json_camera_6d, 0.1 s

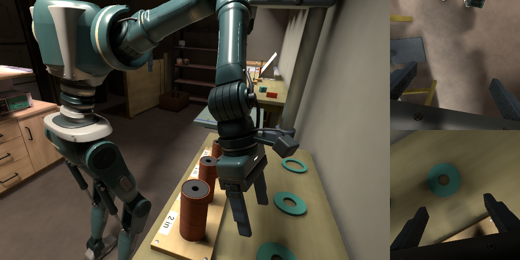R 110 153 378, 24 96 16, -57 27 -77, 84. L -267 -314 1023, -6 90 43, -81 -29 52, 110. Base. Camera 408, 6 -90 -43
{"right": {"position": [0.110, 0.153, 0.378], "rotation": [0.784, -0.097, -0.613, -0.572, 0.269, -0.775], "gripper": 0.084}, "left": {"position": [-0.267, -0.314, 1.023], "rotation": [-0.590, 0.314, -0.744, -0.806, -0.292, 0.515], "gripper": 0.110}, "base": [0.000, 0.000, 0.000]}

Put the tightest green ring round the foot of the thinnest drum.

{"right": {"position": [0.126, 0.164, 0.376], "rotation": [0.686, -0.114, -0.719, -0.683, 0.239, -0.690], "gripper": 0.091}, "left": {"position": [-0.267, -0.314, 1.023], "rotation": [-0.590, 0.314, -0.744, -0.806, -0.292, 0.515], "gripper": 0.110}, "base": [0.000, 0.000, 0.000]}
